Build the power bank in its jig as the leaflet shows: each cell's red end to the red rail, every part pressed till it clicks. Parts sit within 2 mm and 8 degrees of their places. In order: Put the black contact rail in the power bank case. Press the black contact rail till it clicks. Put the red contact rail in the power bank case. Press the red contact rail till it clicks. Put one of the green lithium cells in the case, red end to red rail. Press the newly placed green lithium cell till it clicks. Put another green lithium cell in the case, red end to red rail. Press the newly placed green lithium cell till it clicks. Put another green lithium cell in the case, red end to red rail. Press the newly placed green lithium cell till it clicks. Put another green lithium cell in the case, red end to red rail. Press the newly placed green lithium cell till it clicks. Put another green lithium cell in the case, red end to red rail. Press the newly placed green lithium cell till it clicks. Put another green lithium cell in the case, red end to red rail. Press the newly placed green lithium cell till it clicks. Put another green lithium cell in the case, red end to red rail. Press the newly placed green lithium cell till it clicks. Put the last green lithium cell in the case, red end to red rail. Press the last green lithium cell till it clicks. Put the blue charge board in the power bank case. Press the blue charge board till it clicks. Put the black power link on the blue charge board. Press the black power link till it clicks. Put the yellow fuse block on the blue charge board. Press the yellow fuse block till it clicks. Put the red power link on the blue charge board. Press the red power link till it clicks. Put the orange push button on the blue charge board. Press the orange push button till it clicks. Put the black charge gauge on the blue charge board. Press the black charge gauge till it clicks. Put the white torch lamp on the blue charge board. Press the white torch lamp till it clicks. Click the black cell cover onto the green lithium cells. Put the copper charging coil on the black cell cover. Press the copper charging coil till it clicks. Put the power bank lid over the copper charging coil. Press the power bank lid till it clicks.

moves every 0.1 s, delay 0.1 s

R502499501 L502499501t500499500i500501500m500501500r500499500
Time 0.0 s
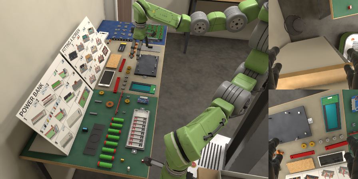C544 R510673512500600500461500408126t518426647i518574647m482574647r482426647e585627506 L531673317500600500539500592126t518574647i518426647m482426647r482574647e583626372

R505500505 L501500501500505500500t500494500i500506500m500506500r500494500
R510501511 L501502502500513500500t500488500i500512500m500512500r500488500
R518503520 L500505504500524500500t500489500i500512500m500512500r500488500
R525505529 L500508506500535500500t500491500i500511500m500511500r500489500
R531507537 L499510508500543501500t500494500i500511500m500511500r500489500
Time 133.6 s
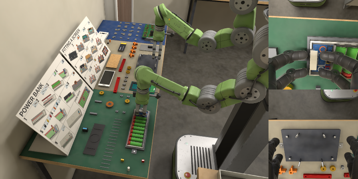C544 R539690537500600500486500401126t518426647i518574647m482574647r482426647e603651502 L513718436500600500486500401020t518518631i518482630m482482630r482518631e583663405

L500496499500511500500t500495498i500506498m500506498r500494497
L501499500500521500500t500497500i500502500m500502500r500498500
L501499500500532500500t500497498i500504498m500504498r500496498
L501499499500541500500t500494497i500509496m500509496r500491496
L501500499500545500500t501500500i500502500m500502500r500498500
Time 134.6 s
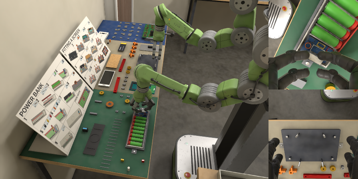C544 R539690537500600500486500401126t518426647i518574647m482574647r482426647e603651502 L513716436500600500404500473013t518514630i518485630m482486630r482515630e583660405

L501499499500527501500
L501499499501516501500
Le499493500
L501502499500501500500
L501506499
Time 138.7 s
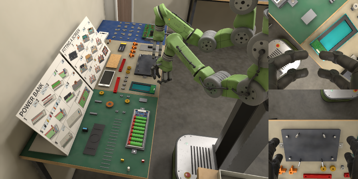C544 R539690537500600500486500401126t518426647i518574647m482574647r482426647e603651502 L537701478478597493441492581017t519517630i518484631m482484630r482516630e593653419

B506491500
B510483499
B514475499
B518468499
B522462499
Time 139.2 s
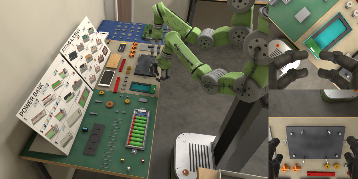C544 R536689543500600501486501401126t518426647i518574647m482574647r482426647e600651509 L534700484478597494441492581017t519517630i518484631m482484630r482516630e590654426

B526457498
B528452498
B530448498
B532444498
B534442498
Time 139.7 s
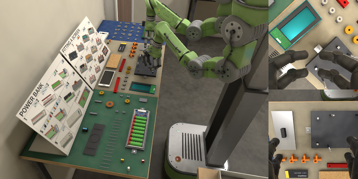C544 R526690571500600500485500401126t518426647i518574647m482574647r482426647e590651535 L524701511478597494442492581017t519517630i518484631m482484630r482516630e580653452

B535440498
B536439498
B536439498
B535440497
B534441497
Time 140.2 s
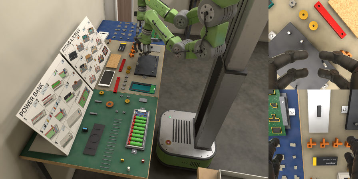C544 R513690607500600500484500401126t518426647i518574647m482574647r482426647e577651571 L510701547478597494442492581017t519517630i518484631m482484630r482516630e566653488

B533444498
B531448498
B528452498
B525457499
B522463499
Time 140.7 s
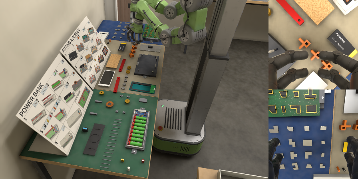C544 R502690637500600500484500401126t518426647i518574647m482574647r482426647e565651603 L499701578478597494443492582017t519517630i518484631m482484630r482516630e553654520

B518469499
B514475499
B510482499
B506490499
hold
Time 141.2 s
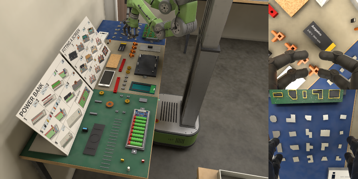C544 R495690657500600500483500401126t518426647i518574647m482574647r482426647e559651620 L492701598478597494443492582017t519517630i518484631m482484630r482516630e547654537

hold
L493501499
L483504503500499500500
L469506508
L458508510500499500500
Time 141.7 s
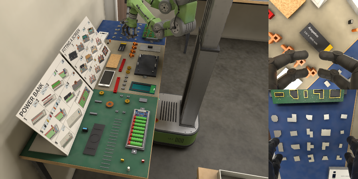C544 R495689657500600500483500401126t518426647i518574647m482574647r482426647e558651621 L489701598478597494443492582017t519517630i518484631m482484630r482516630e544653540

L452506510501499500500
L450503509501499501500
L449501507
L450501507
L455508507
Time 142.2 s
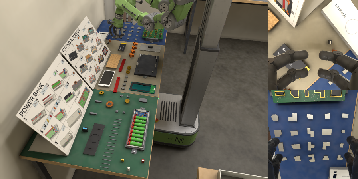C544 R495690658500600500483500401126t518426647i518574647m482574647r482426647e558651621 L462705604479597492441493581017t519517630i518484631m482484630r482516630e528646551

L463517506
L479520503
L494518500
L501511498
hold
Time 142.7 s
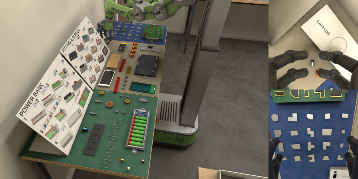C544 R495690658500600500483500401126t518426647i518574647m482574647r482426647e559651621 L446714607478597493441493581017t519517630i518484631m482484630r482516630e515637558

hold
hold
hold
hold
L500499500
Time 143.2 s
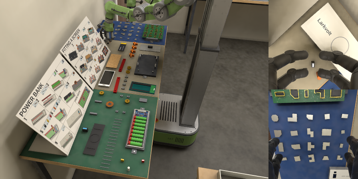C544 R495690658500600500483500401126t518426647i518574647m482574647r482426647e558651621 L447714607478597493442492581017t519517630i518484631m482484630r482516630e515637558

hold
L501498500
hold
hold
hold
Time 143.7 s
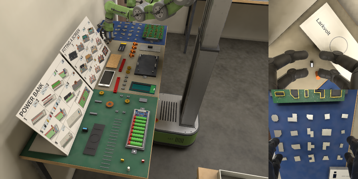C544 R495690658500600500483500401126t518426647i518574647m482574647r482426647e559651621 L446714607478597493442492581017t519517630i518484631m482484630r482516630e515637558

L501507498
L501515498
L501516498
L501512499
L502507499
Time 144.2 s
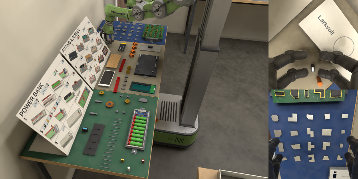C544 R495690658500600500483500401126t518426647i518574647m482574647r482426647e559651621 L446719607478597493442492581017t519517630i518484631m482484630r482516630e514636560

hold
hold
L501498498
hold
Lt500495501i500505500m500505501r500495501
hold
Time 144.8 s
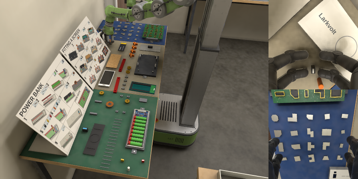C544 R495690658500600500483500401126t518426647i518574647m482574647r482426647e559651621 L447721607478597493442492581017t519517630i518484631m482484630r482516630e513635560

Lt500495500i500505500m500505500r500495500
Lt500496500i500505500m500506500r500494500
Lt500496500i500505500m500506500r500494500
Li500505500m500505500r500497500
Lt500496500i500505500m500500499r500500499
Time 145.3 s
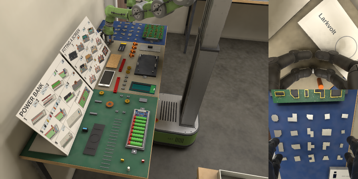C544 R495690658500600500483500401126t518426647i518574647m482574647r482426647e559651621 L446721607478597493442492581003t519510631i518491631m482490632r482510632e513635560

Lt500496500
L501500498500499500500t500499498i500502498m500505497r500495497
L501499499i500503497m500506497r500494497
Lm500506498r500494498
hold
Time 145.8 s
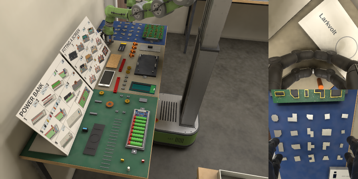C544 R495690658500600500483500401126t518426647i518574647m482574647r482426647e558651621 L446721607478597493441492580000t519507631i518494631m482491631r482510631e513635560

Li500502499
hold
hold
L502499498
hold
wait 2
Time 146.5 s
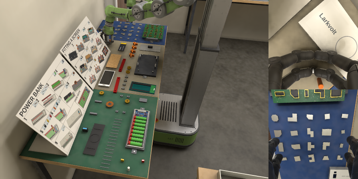C544 R495690658500600500483500401126t518426647i518574647m482574647r482426647e559651621 L447721607478597493441492580000t519508630i518495630m482491632r482510631e513635560

hold
hold
L501494498
L501487498
L501474498
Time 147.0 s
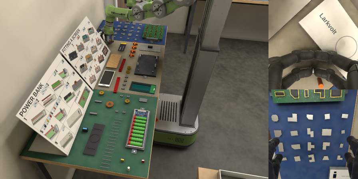C544 R495690658500600500483500401126t518426647i518574647m482574647r482426647e559651621 L447721607478597493441492580000t519508630i518495630m482491632r482510631e514636560

L503463498
L513460497
L526464495
L540477492
L549490489
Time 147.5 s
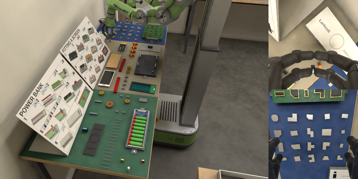C544 R495690658500600500483500401126t518426647i518574647m482574647r482426647e559651621 L452703606477597494441491580000t519508630i518495630m482491632r482510632e521641554

L550498482499495499500
L545500473499488499500
L533500462499480499500
L520500453499474499500
L510501448500469499500
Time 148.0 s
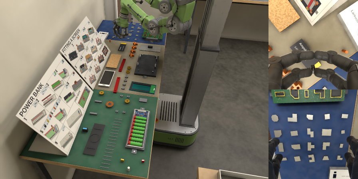C544 R495690658500600500483500401126t518426647i518574647m482574647r482426647e558651621 L475701594478597491429491570000t519508630i518495630m482491632r482510632e538651541

L504501445499467499500
L501500445499467499500
L501500445499467499500
L501501444499467499500
L501501444499467499500
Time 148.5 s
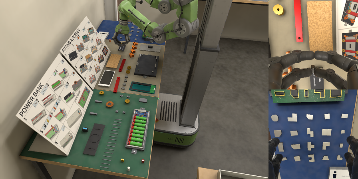C544 R495690658500600500483500401126t518426647i518574647m482574647r482426647e558651621 L478701568487598482403491525000t519508630i518495630m482491632r482510632e543655528

L500500445499467499500
L501500444498467499500
L501500444498467500500
Re499501500 L501501445499467500500e503494487
L501500445499467500500
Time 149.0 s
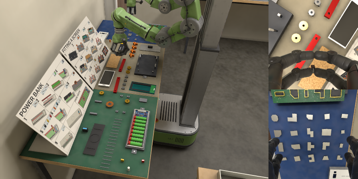C544 R495690658500600500483500401126t518426647i518574647m482574647r482426647e558651621 L479701539500598478407493465000t519508630i518495630m482491632r482510632e547656518

L501500444499467499500
L501501444499467499500
L501500444499468500500
L501500446499469500500
L501500451499471499500
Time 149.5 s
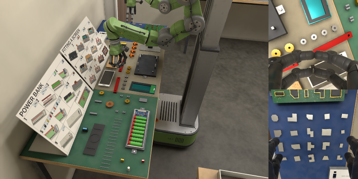C544 R495690658500600500483500401126t518426647i518574647m482574647r482426647e558651621 L479701506515598484449493414000t519508630i518495630m482491632r482510632e546654512

L501500462499478499500
L501500474499485500500
L501499487498492500500
L501499496
hold
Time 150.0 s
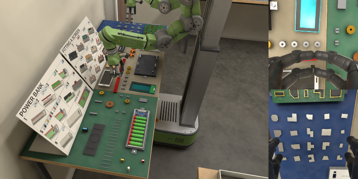C544 R495690658500600500483500401126t518426647i518574647m482574647r482426647e558651621 L480701489521597489482493402000t519508630i518495630m482491632r482510632e542653508

L501499500
hold
hold
hold
B497503500
B490511500
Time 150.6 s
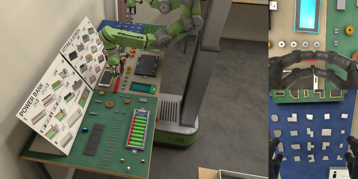C544 R495690658500600500483500401126t518426647i518574647m482574647r482426647e558651621 L480701489521597489482492402000t519508630i518495630m482491632r482510632e542653508

B481520500
L503500496501500501500 B473528500
L504500494 B467535500
B462541500
B458545500
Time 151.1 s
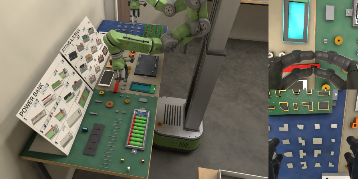C544 R502690647500600500483500401126t518426647i518574647m482574647r482426647e568651607 L487701479520597488482492402000t519508630i518495630m482491632r482510632e552653494

B456547500
B455548500
B456546500
B459543500
B463539501
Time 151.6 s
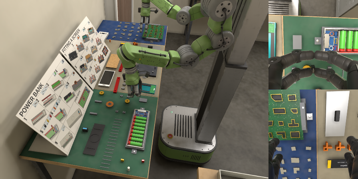C544 R523690615500600500483500401126t518426647i518574647m482574647r482426647e586651579 L508701447520597489482492402000t519508630i518495630m482491632r482510632e570653466

B469534501
B475527500
B483519500
B491510500
hold
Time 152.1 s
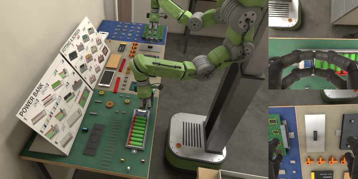C544 R535689596500600500483500401126t518426647i518574647m482574647r482426647e599651560 L520701427520597489483493402000t519508630i518495630m482491632r482510632e583653446

hold
hold
hold
hold
hold
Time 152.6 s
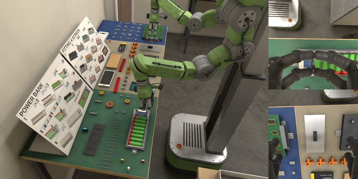C544 R535690596500600500483500401126t518426647i518574647m482574647r482426647e599651559 L520701427520597489482492402000t519508630i518495630m482491632r482510632e583653446

hold
hold
hold
hold
L502506500
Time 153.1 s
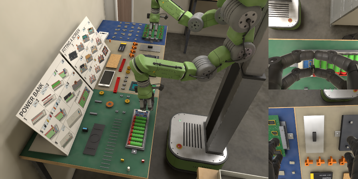C544 R536690595500600500483500401126t518426647i518574647m482574647r482426647e599651559 L521701427520597489483492402000t519508630i518495630m482491632r482510632e583653446

L503513500
L503522500e503510501
L502527501e504511501
L502524501e503510501
L501516501
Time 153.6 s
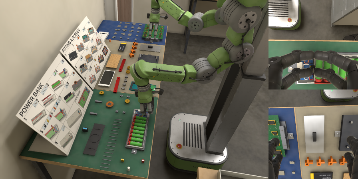C544 R536690595500600500483500401126t518426647i518574647m482574647r482426647e599652559 L522710427521597489483493402000t519508630i518495630m482491632r482510632e584657446

L501508500
hold
hold
hold
L501500500
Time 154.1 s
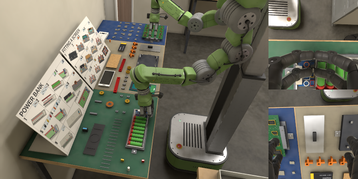C544 R536690595500600500483500401126t518426647i518574647m482574647r482426647e599652559 L522715427520597489483492402000t519508630i518495630m482491632r482510632e585659446

L501501500500501501500
L502502499501502503500
L503505499502502504500
L503507499
L502506499501501501500
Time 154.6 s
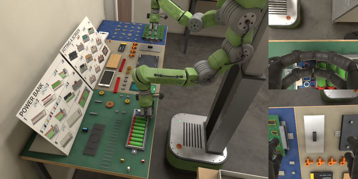C544 R536690595500600500483500401126t518426647i518574647m482574647r482426647e599652559 L522716427517598490481493402000t519508630i518495630m482491632r482510632e587661446

L501503500
L501501500500500501500
hold
hold
hold
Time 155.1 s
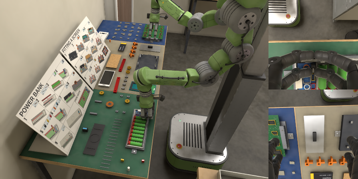C544 R536690595500600500483500401126t518426647i518574647m482574647r482426647e599652559 L522718427515598490480493402000t519508630i518495630m482491632r482510632e589662446

Li500501499m500504497r500496497
Lt500503500i500497500m500500498r500499498
Lt500506501i500492501m500495499r500504499
Lt500507501i500491501m500494500r500505500
Lr500505500
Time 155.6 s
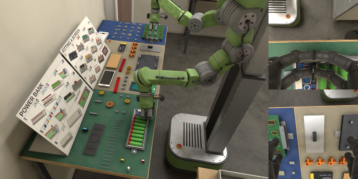C544 R536690595500600500483500401126t518426647i518574647m482574647r482426647e599652559 L522718427515598490480493402000t519509630i518493630m482491631r482510631e589662446

hold
hold
hold
L502499499502499503500
L503497499507498508500
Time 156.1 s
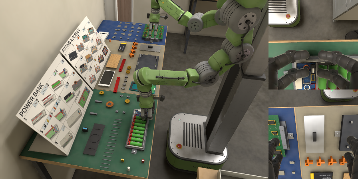C544 R536690595500600500483500401126t518426647i518574647m482574647r482426647e599652559 L522718427515598491480494402015t519515631i518485631m482485631r482515631e589662446

L504496499508498508500t500494500i500505500m500505500r500495500
L503497499504499505500
Lt500494500i500505500m500505500r500495500
Lt500496500i500505500m500506500r500495500
Lt500497500i500505500m500505500r500495500
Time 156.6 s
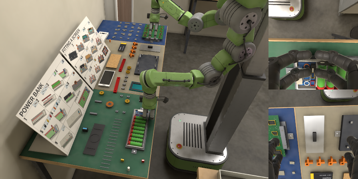C544 R536690595500600500483500401126t518426647i518574647m482574647r482426647e599652559 L523717427506600499483500401003t519509631i518490631m482490631r482510631e594663446

Lt500496500i500505500m500505500r500495500
L501500500t500499499i500503498m500503498r500498499
L501502500t500494495i500511493m500511493r500490493
L501505500t500497497i500506496m500507496r500494496
L501507500t500498499i500503498m500504498r500496498
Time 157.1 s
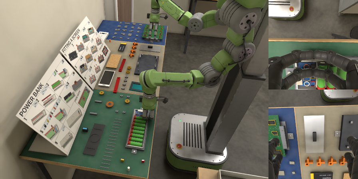C544 R536690595500600500483500401126t518426647i518574647m482574647r482426647e599652559 L523718427506600499483500402000t519506630i518495630m482495630r482506630e594663446

L502509500i500503499
L503511499t500499499i500502499m500503499r500497499
L503512499
L503512499r500497500
Lm500503501
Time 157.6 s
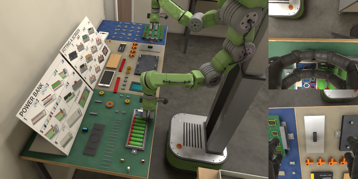C544 R536690596500600500483500401126t518426647i518574647m482574647r482426647e599652559 L522719427504600498483499402000t519507630i518494630m482494628r482507628e594664446

hold
hold
L502502500r500498502
L501494499m500502502
L499488497t500501500i500499499m500498501r500501501
L497484493t500506500i500493500m500493500r500506500
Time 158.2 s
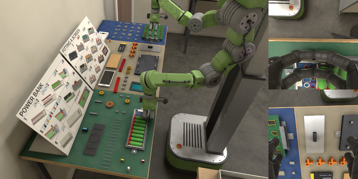C544 R536690596500600500483500401126t518426647i518574647m482574647r482426647e599652559 L523718427505600499483499402000t519507630i518494630m482494630r482507630e594664446

L490485481500500501500t500509501i500490501m500490501r500509501
L482489468499501503500i500491501m500491501r500508501
L476494459499501503500
L474498456499501503500i500498500m500498500
L473499455498501504500
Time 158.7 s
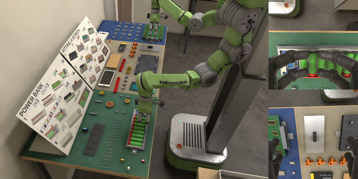C544 R536690596500600500483500401126t518426647i518574647m482574647r482426647e599652559 L515712414502600498482499402016t519516631i518484631m482484631r482516631e585661442

L473499456498501504500
L474499456498501505500t499499500i500501500m500501500r500499500
L474499456498501505500
L474499456498500505500
L474499456498500505500
